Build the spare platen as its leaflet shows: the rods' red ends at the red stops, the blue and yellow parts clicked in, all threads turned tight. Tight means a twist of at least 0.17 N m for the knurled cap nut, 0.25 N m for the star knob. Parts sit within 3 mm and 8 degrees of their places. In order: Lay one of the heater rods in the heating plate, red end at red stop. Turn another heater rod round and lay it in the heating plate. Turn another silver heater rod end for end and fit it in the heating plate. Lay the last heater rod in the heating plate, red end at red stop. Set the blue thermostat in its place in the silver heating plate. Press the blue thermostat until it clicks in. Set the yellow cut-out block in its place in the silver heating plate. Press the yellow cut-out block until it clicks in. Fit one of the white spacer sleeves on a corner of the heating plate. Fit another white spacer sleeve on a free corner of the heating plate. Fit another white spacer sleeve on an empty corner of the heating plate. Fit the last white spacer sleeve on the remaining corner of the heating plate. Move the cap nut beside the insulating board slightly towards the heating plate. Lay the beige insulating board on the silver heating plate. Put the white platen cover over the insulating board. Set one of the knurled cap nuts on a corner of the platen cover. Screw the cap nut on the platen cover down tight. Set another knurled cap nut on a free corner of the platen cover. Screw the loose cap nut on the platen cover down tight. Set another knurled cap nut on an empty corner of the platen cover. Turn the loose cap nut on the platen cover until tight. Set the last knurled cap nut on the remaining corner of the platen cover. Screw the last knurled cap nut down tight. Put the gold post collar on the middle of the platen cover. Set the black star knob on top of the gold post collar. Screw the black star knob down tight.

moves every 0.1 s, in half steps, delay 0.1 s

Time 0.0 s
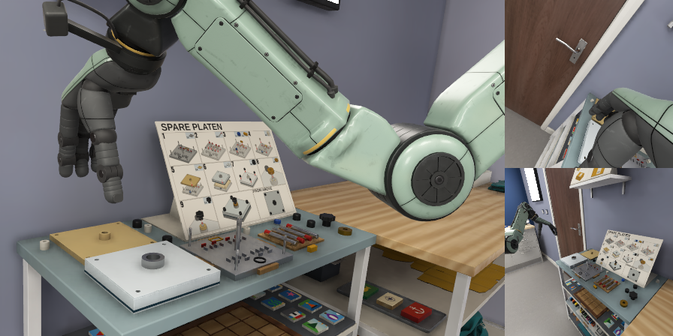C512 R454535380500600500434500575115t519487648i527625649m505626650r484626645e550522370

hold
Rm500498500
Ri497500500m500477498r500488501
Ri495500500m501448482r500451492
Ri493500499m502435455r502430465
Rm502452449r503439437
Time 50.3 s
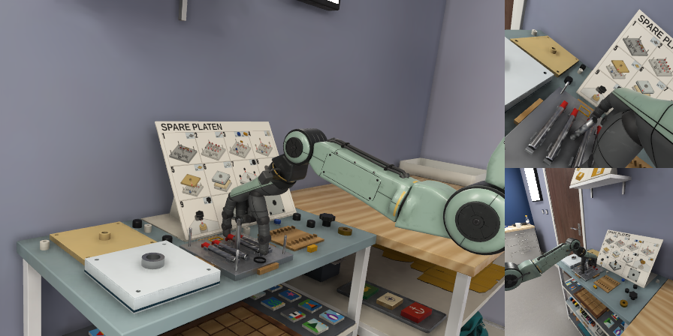C512 R504587477499600500428500570070t520495649i519615650m508554576r486552567e592542402

Ri500509499m500499507r500497507
Rt500497500i500505499m500500507r500497508
Ri500501500m500500507r500498508
Rm500500507
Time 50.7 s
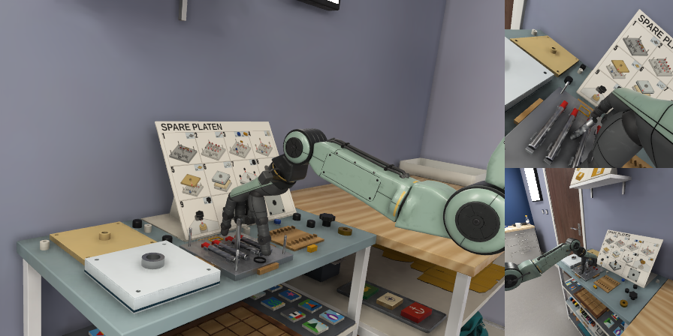C512 R504587477500600500428500570079t520490648i519622649m508553583r486549575e592542402

Rr500500504
hold
Rm500500501
hold
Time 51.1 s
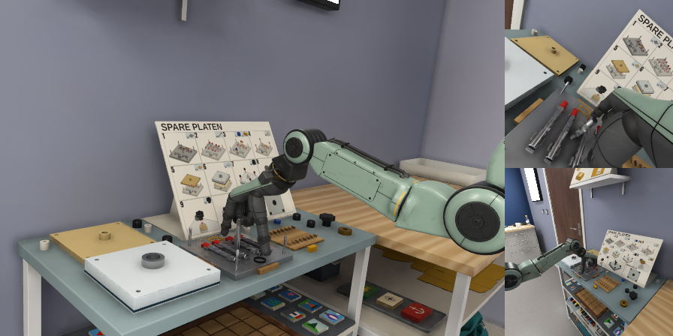C512 R504587477500600500428500570078t520490648i519622649m508553589r486549580e592542402

Rm500500501
R500498500
R500490500
R500482500
R501478498
R500478500
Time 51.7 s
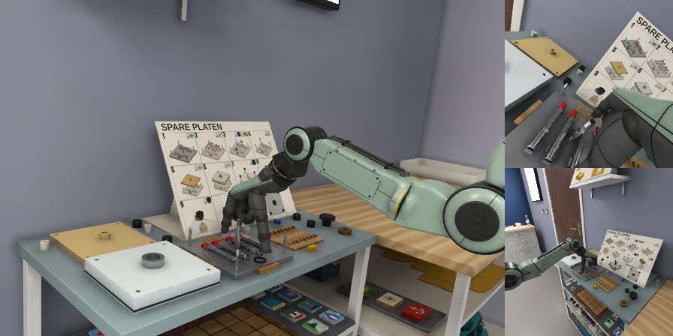C512 R504585477499600500428499570078t520490648i519622649m508553590r486549580e592542402

R500486500
hold
hold
hold
R500492500t500504500i500497500
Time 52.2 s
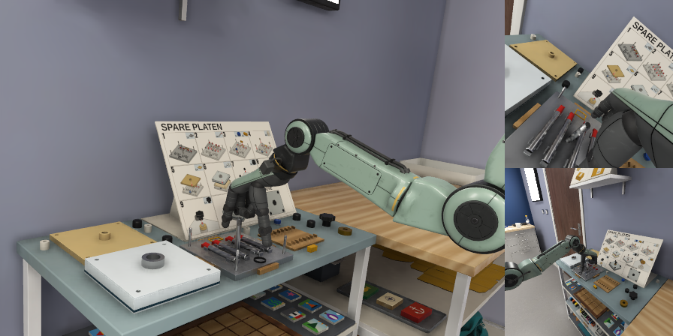C512 R504582477500600500428500570078t520490648i519622649m508553590r486549580e592542402

R500482503500502500500t500508500i500493500
R503472510500506500500t500510500i500491500
R508466520500512500500t500510500i500490500
R513470537500520500500t500510500i500490500
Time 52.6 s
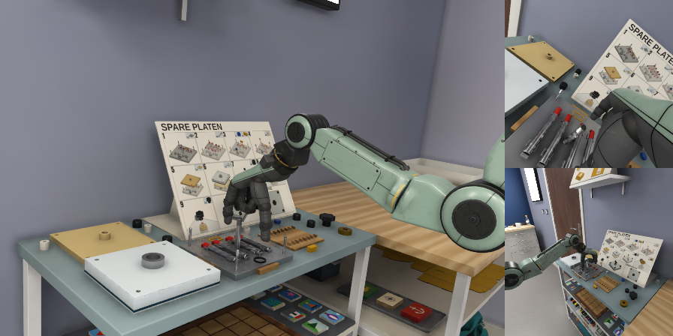C512 R505578479499600500431499572065t520499649i519613650m508553590r486549580e591541404

R518480550501528498500t500511500i500489500
R521488557501532498500t500512500i500489500
R522492558501532498500t500511500i500489500
R523494556503532500500t500510500i500489500
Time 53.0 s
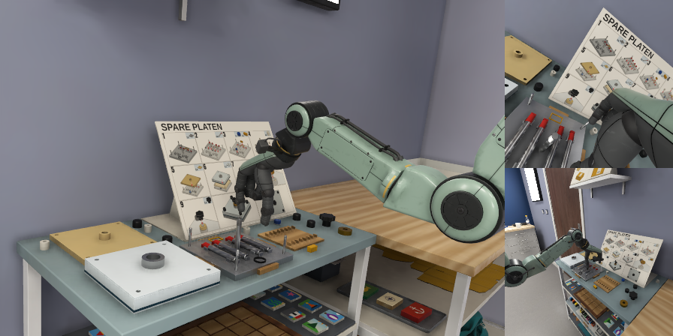C512 R509574490500600500448500585045t520513649i519600650m508553590r486549580e588539409

R522494558503534500500t500510500i500489500
R521498557503532500500t499509500i500489500
R521500560503532500500t500509500i501490500
R522504558503534500500t500508500i500496500
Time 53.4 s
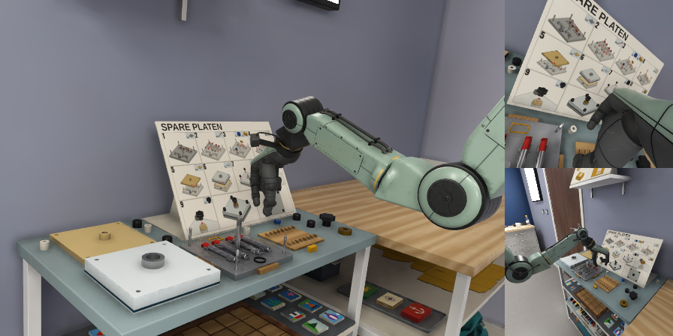C512 R514573503500600502471499596026t519524649i520586650m508553590r486549580e585536414

R522504558503534500500t500503500i500497500
R522508555503532500500t500499500i499500500
R522510555503532500500t500504499i500494499m500500499r500500499
R522512558503532500500t500501500i500499500m500499500r500499500
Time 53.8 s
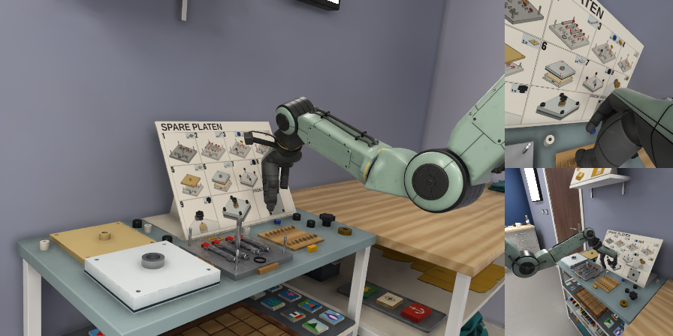C512 R519574516501600503496497600021t519528649i520583650m508553590r486549580e581531421

R521512557504532501500t500505499i500496499r500500499
R522516555504530501500t501511498i501491498m500500497r500500497
R521518552503530500500t500499500i500501500m500501500r500500501
R517522544502526501500t500497501r500500501
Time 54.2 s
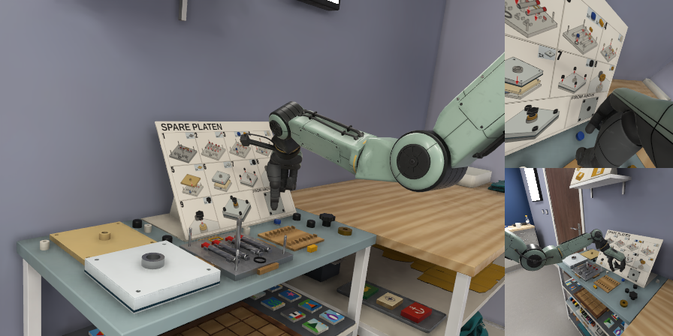C512 R525578530501600504523496597008t520537647i521576648m508552587r486548578e576523430

R512526531502518501500m500500502r500500502
R507526517501510498500
R503520507
R500512503502502501500
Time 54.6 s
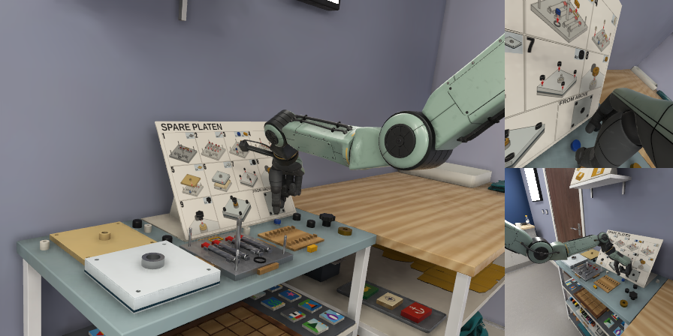C512 R527583534502600504532495595017t519531649i520581649m508552589r486548580e573519435

R500508500
R500504500
hold
hold
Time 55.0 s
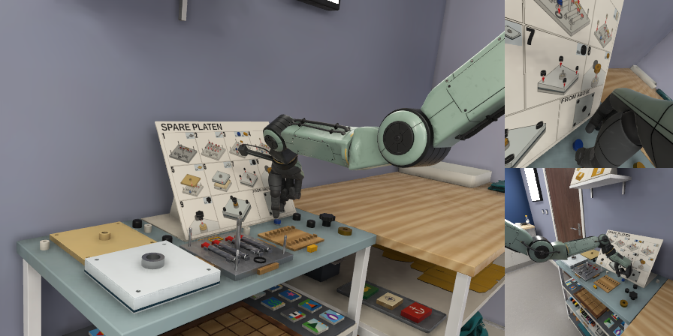C512 R527585535501600505532495594017t519531649i520581649m508552589r486548580e573519435

hold
R500514500
R502530501500498500500t500503500
R502534501t500506500i500497501
R500528500t500506500
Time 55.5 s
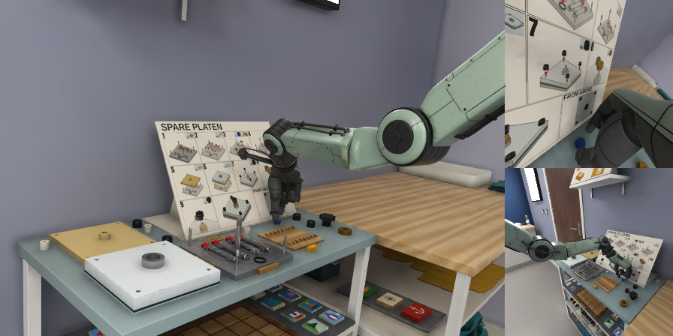C512 R527589535502600505532495595016t520532649i520581650m508552589r486548580e573518435

R500514500t500505500i500496500
Rt500505500i501494500
R501504498t500505500i500494500
Rt500505500i500495500
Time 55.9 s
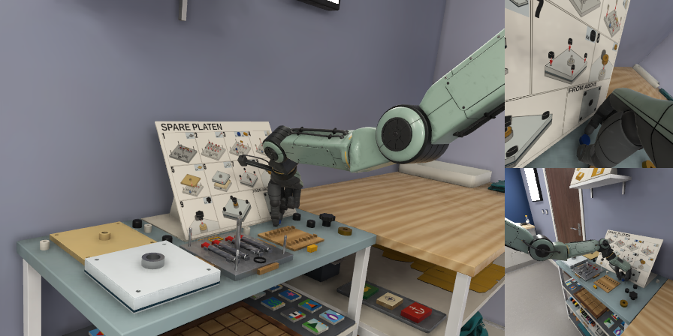C512 R527591535501600505532495595006t519538649i521575651m508552589r486548580e573517436

Rt500503500i500499500
Rt501507498i501493498m500500499r500500499
Rt501513496i502487496m500500496r500500497
Rt502518494i503482494r500500496
R502502501i503484494m500500496
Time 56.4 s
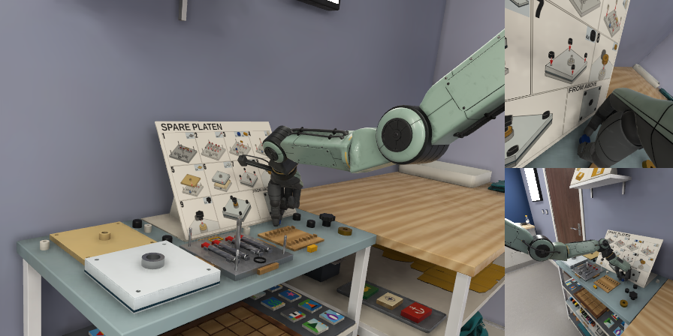C512 R527591535501600505532495595004t519540649i521573650m508552586r486548577e573517436

R500486500t502518494i503483494m500500496r500500497
R501468496m500500496r500500497
R497460480500504500500m500500496r500500497
R493462458500506500500m500500496r500501497
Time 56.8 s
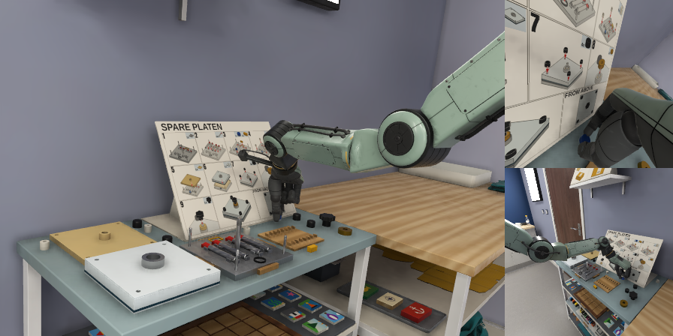C512 R527586533501600505533495594003t519541649i521573650m508553582r486548573e574520433

R485472428500510500500m500500496r500501497
R483488401498512499500
R481494390500514497500m500501497r500501497
R479496386500516500500
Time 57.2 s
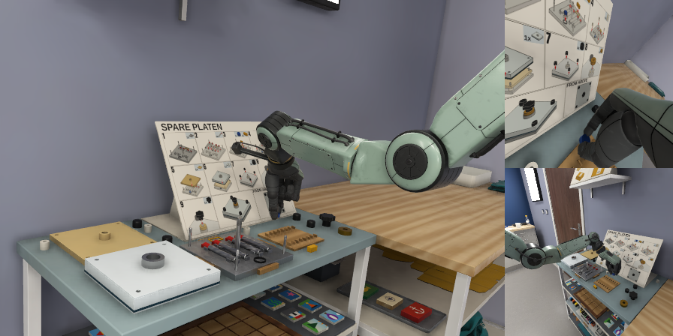C512 R523582514502600505541495591003t519541649i521573650m508553578r486550570e575528421

R479496386498516499500
R480496384498516499500r500502498
R479494386498516499500
R480496384498516499500
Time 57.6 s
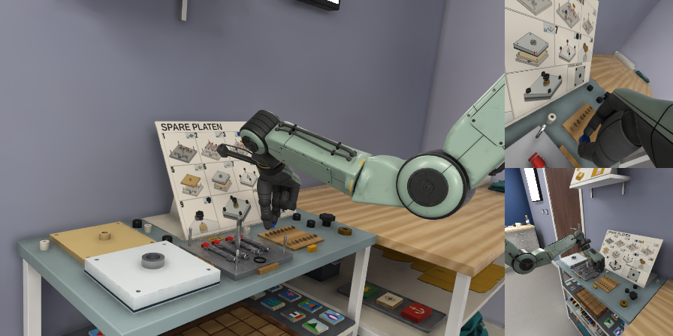C512 R518580485502600506553494585004t519541649i521573650m508554576r486552567e576534408

R479494386498516499500
R480496392497514500500
R483504411497512500500
R488514435498510499500
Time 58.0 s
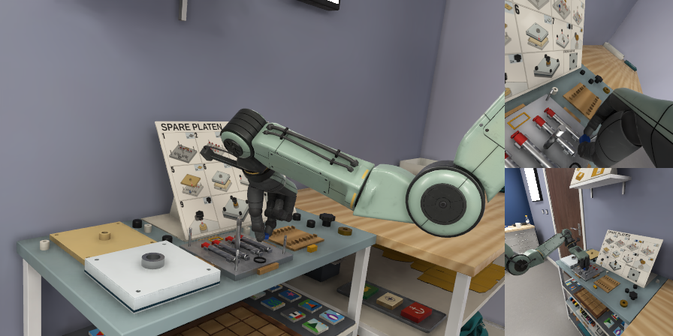C512 R514580464502600506561494579004t519541649i521573650m508554576r486552567e575536399

R494522464
R498524486
R498514496497500500500
hold
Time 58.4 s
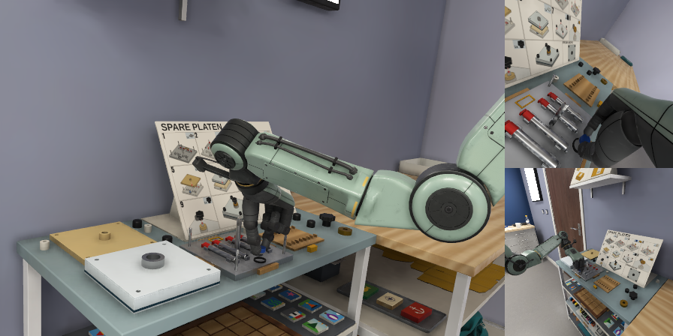C512 R513584461502600505562495578004t519541649i521573650m508554576r486552567e575537397

hold
hold
R500508500
R501516498
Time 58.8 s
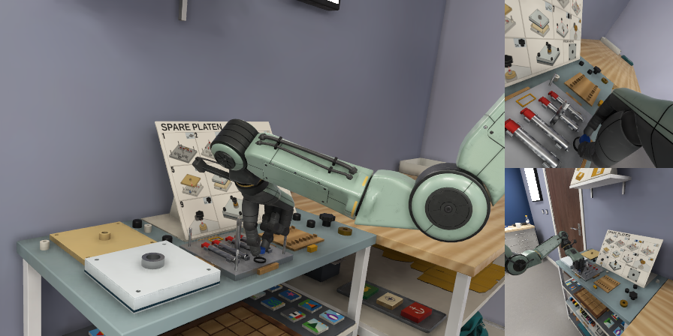C512 R513585461502600504562495578004t519541649i521573650m508554576r486552567e575537397

R501516498
R500512500t502513496i502487496
R500508500t501504499i501496499
Rt500499500i500500499
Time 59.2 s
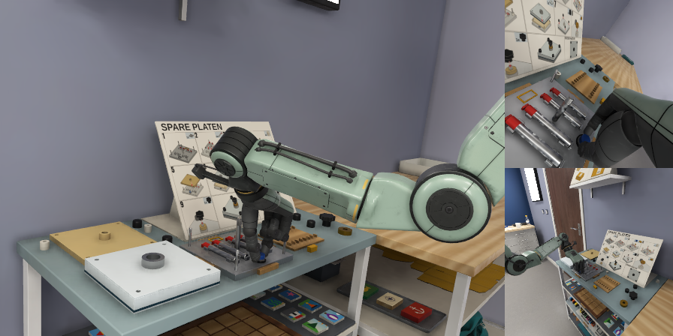C512 R513588461502600504562495578004t520540649i522573650m508554576r486552567e575537397

Ri500501500
Rt500499500
Rt500499500i500501500
Rt500497500i500502500
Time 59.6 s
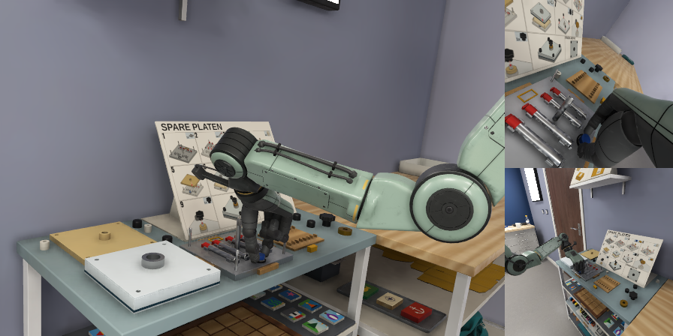C512 R513588461502600504562495578007t519539649i521576650m508554576r486552567e575537397

Rt500494500i499505500m500499503r500498504
Rm500497505r500497507
Ri499502500m500498509r500497509
Rm500500508r500498507
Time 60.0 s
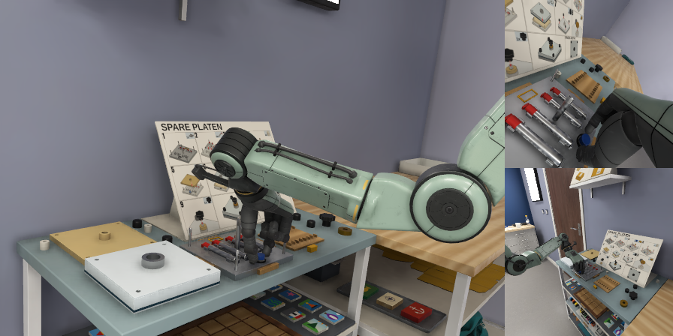C512 R513588461502600504562495578013t519533649i521580650m508551581r486549574e575537397

Rm500501506r500499505
R500498500i500499500m500502504r500500503
R500492500m500500503r500500502
R500486500m499500502
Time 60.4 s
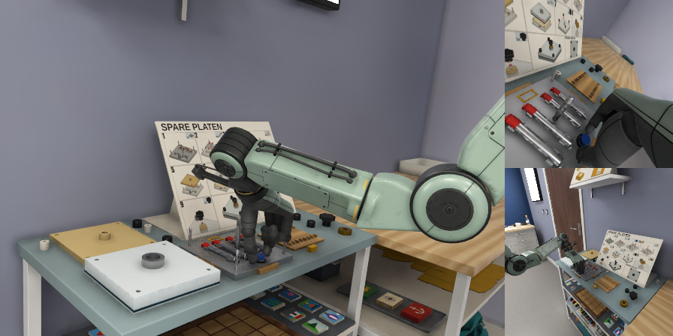C512 R513587461502600504562495578014t519533649i521580650m508552588r486548579e575537397

R502484501r500500501
R502484501
R500490500
hold
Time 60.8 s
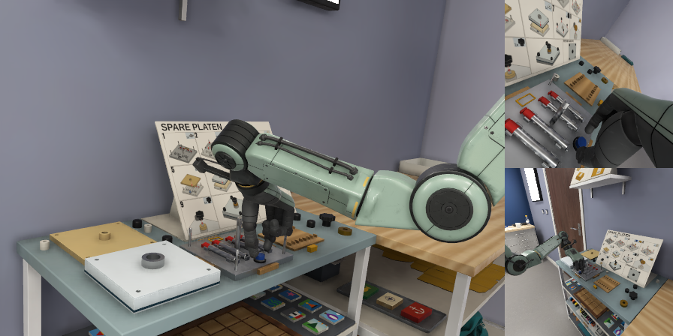C512 R513584461502600504562495578014t519533649i521579650m508552589r486548580e575537397

hold
Rt500502500i500498500
R500502500t500505500i500494500
Rt500505500
R500502500t500505500i500494500
